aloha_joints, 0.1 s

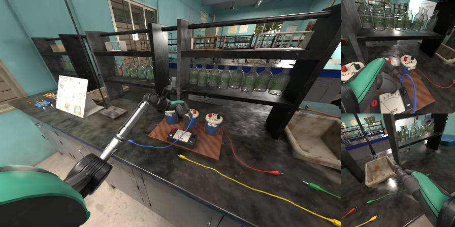R joints 7 33 62 118 60 -99 36, 367 -526 232, 50 51 -70, 71 -70 0, 0, tips 64 96 80, 23 80 105, 4 84 111, -14 78 105, -31 69 91. L joints 38 32 -12 96 64 -70 29, 588 160 157, 0 -68 -73, -100 5 -5, 2, tips 15 -35 124, 16 -57 126, 7 -45 64, -10 -43 58, -21 -42 52. Torso joints 288. Base. Head 25 28. Camera 119 38 485, 76 37 -53, 42 -91 -3
[0.665, 0.555, -0.212, 1.667, 1.124, -1.214, 0.507, 0.02, 0.015, -0.035, 0.124, 0.016, -0.057, 0.126, 0.007, -0.045, 0.064, -0.010, -0.043, 0.058, -0.021, -0.042, 0.052, 0.125, 0.578, 1.087, 2.055, 1.047, -1.724, 0.625, 0.00, 0.064, 0.096, 0.080, 0.023, 0.080, 0.105, 0.004, 0.084, 0.111, -0.014, 0.078, 0.105, -0.031, 0.069, 0.091, 0.288, 0.000, 0.000, 0.000, 0.435, 0.487]

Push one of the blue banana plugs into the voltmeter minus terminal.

[0.618, 0.521, -0.195, 1.630, 1.154, -1.169, 0.506, 0.00, 0.016, -0.041, 0.122, 0.017, -0.050, 0.124, 0.007, -0.045, 0.064, -0.010, -0.043, 0.057, -0.021, -0.041, 0.051, 0.126, 0.578, 1.088, 2.055, 1.047, -1.724, 0.625, 0.00, 0.064, 0.096, 0.080, 0.023, 0.080, 0.105, 0.004, 0.084, 0.111, -0.014, 0.078, 0.105, -0.031, 0.068, 0.091, 0.288, 0.000, 0.000, 0.000, 0.434, 0.487]
